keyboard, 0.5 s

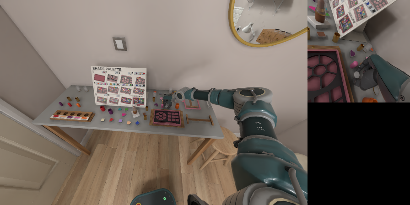R 103 614 549, -1 100 0, -63 -1 77, 10, tips 15 28 124, 16 63 125, 6 44 72, -10 40 64, -21 39 58. Base. Camera 629, 0 72 69, 100 0 0

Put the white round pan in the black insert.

> a4 r36 s8 x10 middle 0 0 -1 ring 0 1 -1
